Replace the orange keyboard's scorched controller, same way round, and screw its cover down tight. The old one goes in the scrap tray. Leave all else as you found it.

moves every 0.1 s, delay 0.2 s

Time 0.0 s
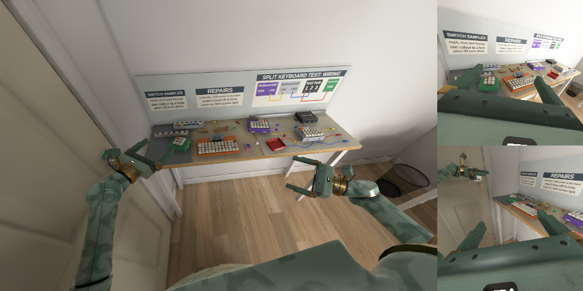C546 R566615330411509544541475588110e618589236 L441600347539507592592507460110e431616228 E487546

hold
B501499500
B504496499
R500500500 B508491498
B512487497
B516483496
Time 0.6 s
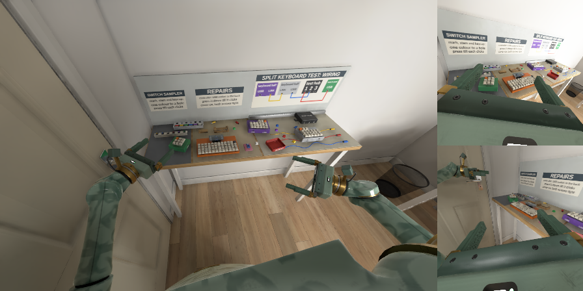C546 R566615330411510544541475588110e618589237 L441600348539507592592506460110e432616229 E487546

B520480496
B523476495
B525473494
B528470494
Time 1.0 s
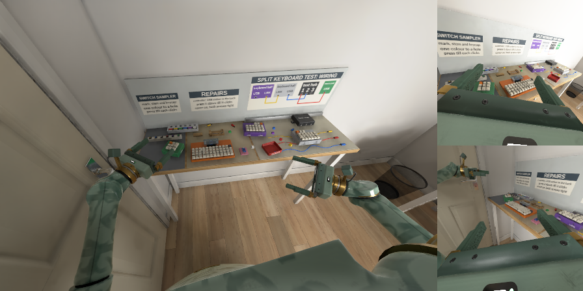C546 R566615330411510544541475588110e618589237 L441600348539507592592507460110e432616228 E487546

B530468493
B532466493
B533464493
B534463492
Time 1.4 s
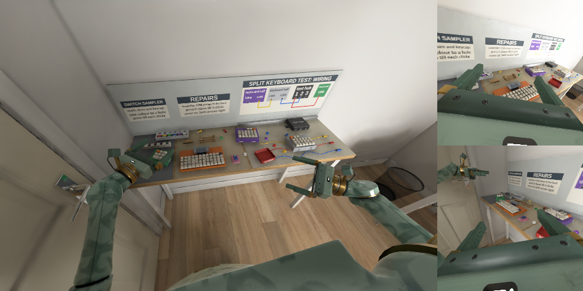C546 R566615330411509544541475588110e616589235 L441600348539507592592507460110e430616226 E487546

B534463492
B534463492
B534463492
B534465492
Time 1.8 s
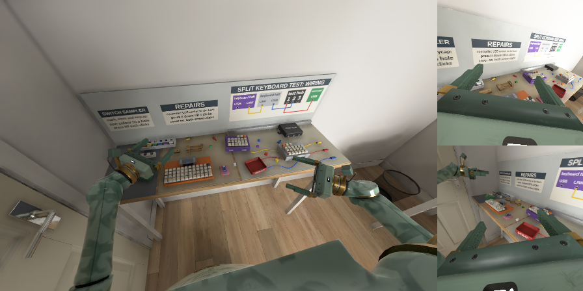C546 R566615330411509544541475588110e618589236 L441600348539507592592507460110e431616228 E487546

B532467493
B529468494
B527470494
B525474494
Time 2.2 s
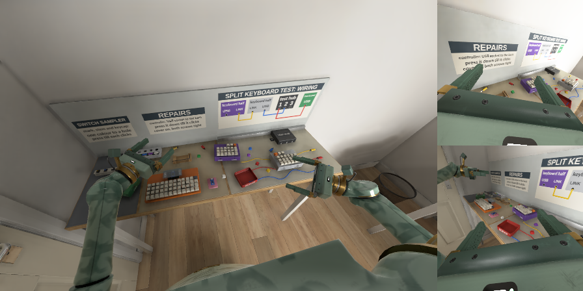C546 R566615330411510544541476588110e616589234 L441600347539507592592507460110e430616225 E487546

B522477495
B518480496
B515484497
B511489497
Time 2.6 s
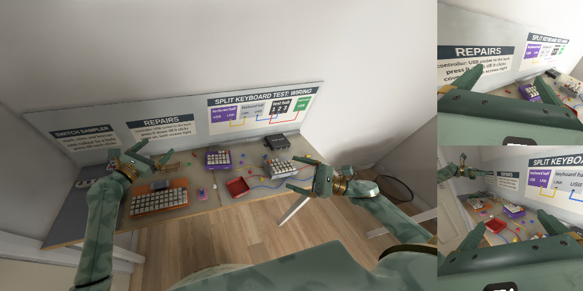C546 R566615330411510544541476588110e618589236 L441600347539507592592506461110e431616227 E487546

B507493498
B503496499
L499499498
hold
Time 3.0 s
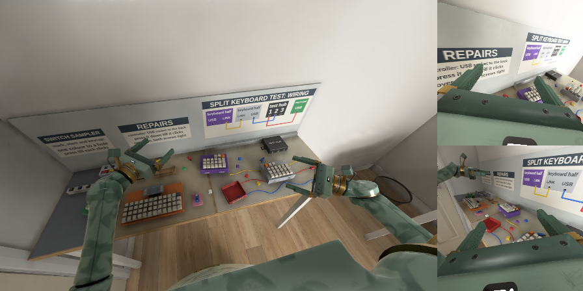C546 R566615330411509544541476588110e617589236 L441600347539507592592507461110e431616227 E487546

hold
hold
hold
hold
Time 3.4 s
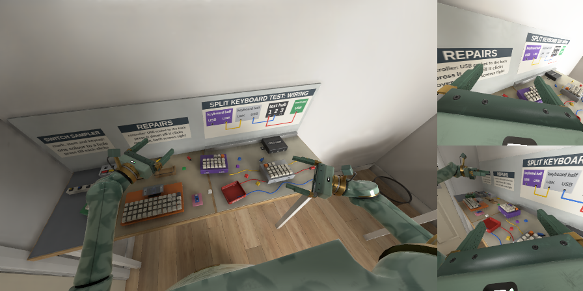C546 R566615330411509544541475588110e618589236 L441600347539507592592507461110e431616228 E487546

hold
R500499500 L500499500
Re502503499 Le500507502
Re504507498 Le500513504
R501499500e504509497 Le499515505
Re504508497 Le499514505
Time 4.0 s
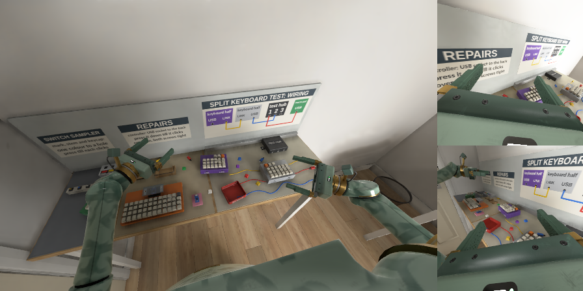C546 R566613329411510544541476588110e618589236 L441598347539507592592506460110e431617228 E487546

Re503507498 Le500512505
R500500500 L499500500
hold
L500500499
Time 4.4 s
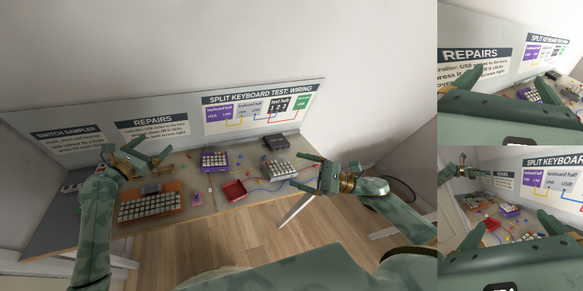C546 R567608328411510544541476588110e620585234 L442592346539507592592506461110e432615229 E487546

hold
hold
hold
E512500
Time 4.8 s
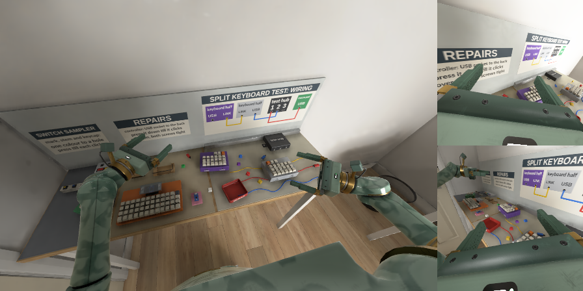C546 R567608328411509544541476588110e620586234 L442592346539507592592507461110e431616229 E487546

E538501
E571502
E597503
E606503
E594503
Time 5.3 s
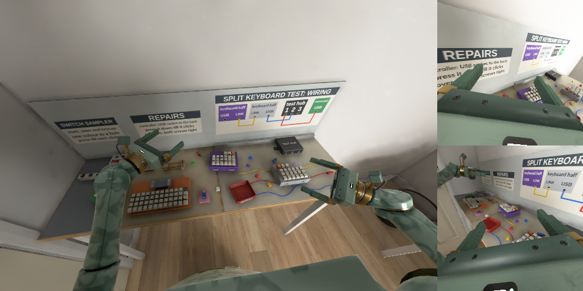C546 R584608314420509560556476579110e618585211 L464592355556507583583507444110e432615242 E497546

E565502
hold
hold
hold
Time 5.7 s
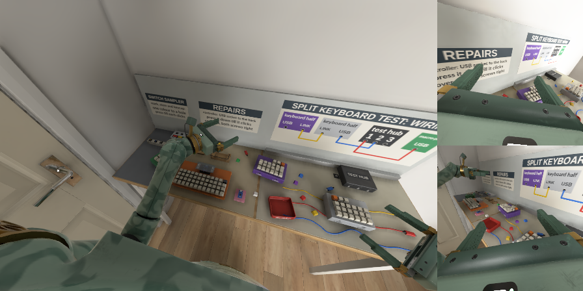C547 R609607277448509585582476552110e603585168 L513592359582507556556507417110e442615266 E519547

hold
hold
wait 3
L501499499502501501500
L503499499504502503500
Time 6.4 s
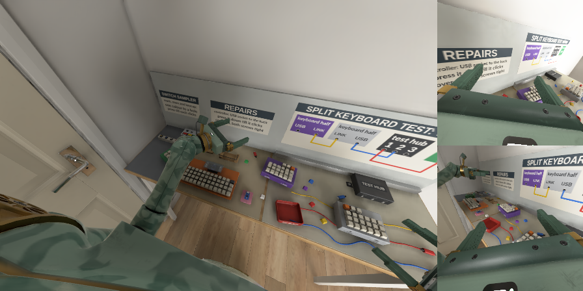C547 R610607274451509586583476550110e601585166 L517592358584507554554507416110e443615267 E521547

L504499498506503505500e501501504
L506499496509504507500e501501504
L508499496512505508500e499500506
L509499495514506510500e498498508
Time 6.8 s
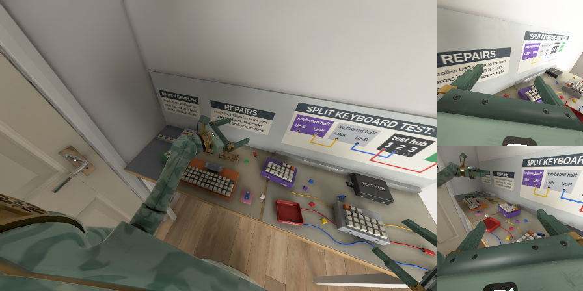C547 R610607274451509586583476550110e601585165 L518592358585508552551514415110e442615269 E521547

L510499494516507511500e498498509
L511500493519508513500e498497510
L512501492522510514500e497497511
L513501491524511515500e497496513
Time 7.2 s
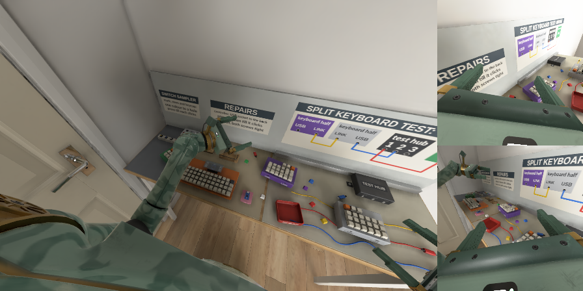C547 R610607274451509586583476550110e601585165 L522591356588511546539539416110e442614272 E521547

L512502491526512516500e497496514
L512502490529514517500e497495514
L512503489531515517500e496494515
L510505488533517517500e495493516
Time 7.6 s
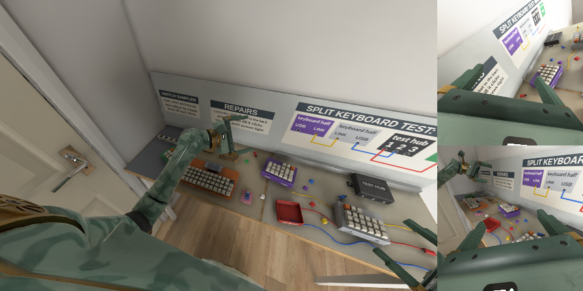C547 R610607274451509586583476550110e601585165 L528592352592518535509577437110e440612279 E521547

L509506488535519517500e496493516
L508507489536520517500e496492517
L507509489538521517500e495491518
L505510489539523517500e495490518
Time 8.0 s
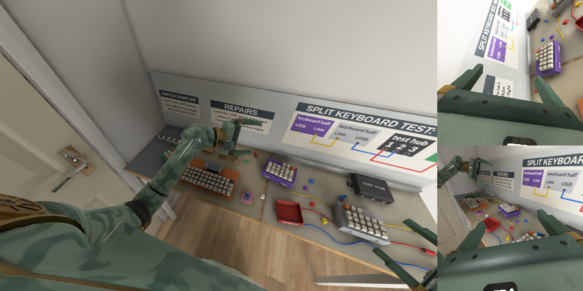C547 R610607274451509586583476550110e601585165 L533594347593529522474596486110e439609286 E521547

L502511490540525516500e495489518
L500512491541527516500e494489518
L497513492541529515500e494488518
L495514494540531515500e494487518
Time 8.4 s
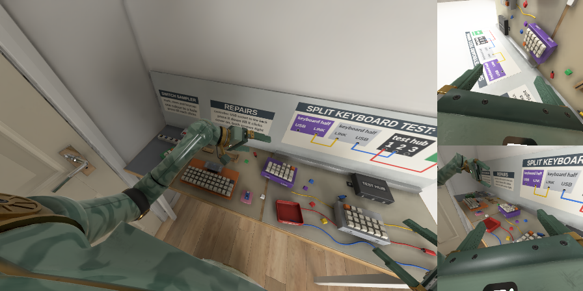C547 R610607274451509586583476550110e601585165 L535598343590541512458579545110e437606291 E521547

L492514495539532515500
L490514496539533514500
L487515498538535513500
L485515500535537513500
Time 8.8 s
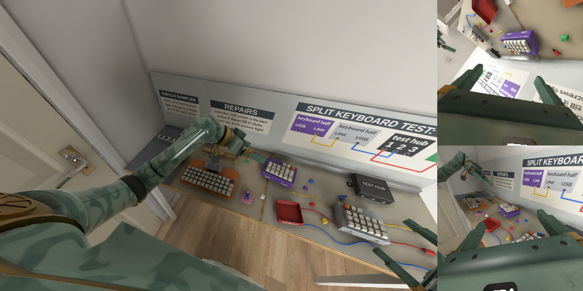C547 R610607274451509586583476550110e601585165 L532605340580560502485517597110e433599301 E521547

L483514502533538512500
L481513503532539512500
L479513504530539512500e493484514
L477512506527539511500e492483513
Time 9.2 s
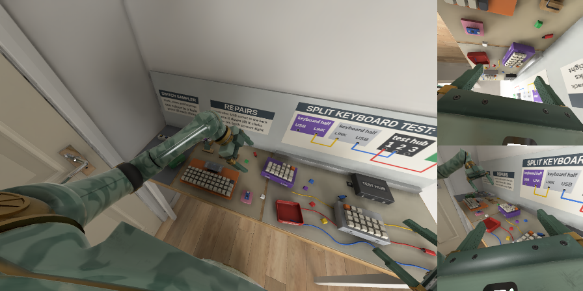C547 R610607274451509586583476550110e601585165 L526612340565576497542467585110e431592307 E521547

L476511507525539511500e492484511
L476509507522539511500e493485511
L475508508520538511500e494486510
L474507509517537510500e493486509
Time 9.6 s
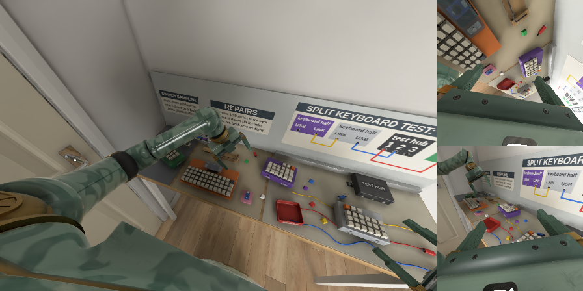C547 R610607274451509586583476550110e601585165 L517617342550587496581454536110e428587311 E521547

L474505509515536510500e493486508
L475504509513535510500e494487507
L476503509511534510500e495487506
L476502508509531509500e494488505
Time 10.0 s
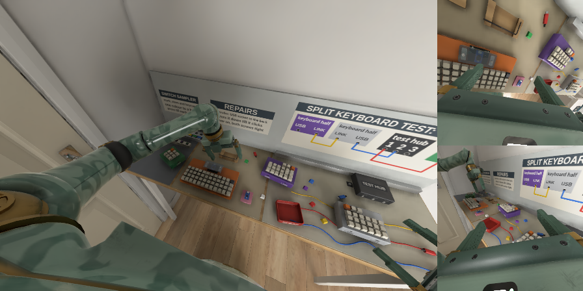C547 R610607273451509586583476550110e601585165 L505620346533594497591468474110e424581315 E521547

L477502508507529508500e494489505
L478501507505527508500e495490504
L480499507504525507500e496490504
L482500507503522507500e496491503
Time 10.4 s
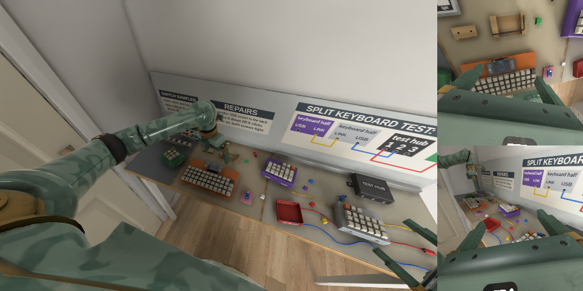C547 R610607274451509586583476550110e601585165 L495621349518598499570487430110e421576317 E521547

L483500506502519506500e497493503
L485499505502517505500e496494502
L488499504501514504500e497494502
L490499503501511504500
